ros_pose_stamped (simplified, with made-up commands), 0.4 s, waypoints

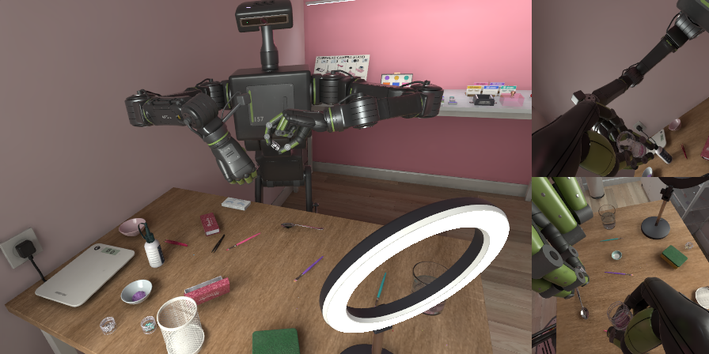R 459 -29 252, -62 11 -78, 69 55 -48, 3, tips 17 29 123, 18 47 123, 6 47 61, -10 44 56, -22 42 50. L 448 42 334, 8 -68 -73, 16 73 -66, 21, tips 15 -29 124, 23 -68 125, 6 -63 124, -10 -43 56, -22 -42 51. Base. Camera 1202 111 621, -89 -12 -45, -10 99 -8
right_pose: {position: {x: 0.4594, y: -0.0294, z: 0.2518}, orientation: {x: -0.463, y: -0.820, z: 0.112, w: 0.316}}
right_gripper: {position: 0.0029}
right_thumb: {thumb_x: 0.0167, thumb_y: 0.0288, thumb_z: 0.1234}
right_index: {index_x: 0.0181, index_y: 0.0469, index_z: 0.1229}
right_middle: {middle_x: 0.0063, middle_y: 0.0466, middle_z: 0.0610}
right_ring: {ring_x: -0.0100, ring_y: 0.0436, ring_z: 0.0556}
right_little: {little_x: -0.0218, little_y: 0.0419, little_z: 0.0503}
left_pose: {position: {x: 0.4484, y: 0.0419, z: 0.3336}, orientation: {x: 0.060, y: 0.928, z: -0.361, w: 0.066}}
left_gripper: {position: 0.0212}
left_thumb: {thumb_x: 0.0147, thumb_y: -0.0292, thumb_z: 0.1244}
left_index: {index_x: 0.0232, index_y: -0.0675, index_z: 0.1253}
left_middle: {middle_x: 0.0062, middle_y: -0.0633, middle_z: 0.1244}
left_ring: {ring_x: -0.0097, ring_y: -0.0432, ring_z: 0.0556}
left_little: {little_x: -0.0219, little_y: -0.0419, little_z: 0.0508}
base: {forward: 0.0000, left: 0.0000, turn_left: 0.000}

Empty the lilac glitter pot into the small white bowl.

right_pose: {position: {x: 0.4409, y: 0.0102, z: 0.2756}, orientation: {x: -0.434, y: -0.821, z: 0.089, w: 0.360}}
right_gripper: {position: 0.0000}
right_thumb: {thumb_x: 0.0178, thumb_y: 0.0548, thumb_z: 0.1149}
right_index: {index_x: 0.0214, index_y: 0.0273, index_z: 0.1125}
right_middle: {middle_x: 0.0069, middle_y: 0.0454, middle_z: 0.0622}
right_ring: {ring_x: -0.0101, ring_y: 0.0432, ring_z: 0.0559}
right_little: {little_x: -0.0222, little_y: 0.0419, little_z: 0.0501}
left_pose: {position: {x: 0.4484, y: 0.0420, z: 0.3336}, orientation: {x: 0.060, y: 0.928, z: -0.362, w: 0.066}}
left_gripper: {position: 0.0060}
left_thumb: {thumb_x: 0.0177, thumb_y: -0.0535, thumb_z: 0.1162}
left_index: {index_x: 0.0210, index_y: -0.0507, index_z: 0.1202}
left_middle: {middle_x: 0.0061, middle_y: -0.0561, middle_z: 0.1216}
left_ring: {ring_x: -0.0098, ring_y: -0.0434, ring_z: 0.0554}
left_little: {little_x: -0.0212, little_y: -0.0411, little_z: 0.0507}
base: {forward: 0.0001, left: 0.0000, turn_left: 0.000}
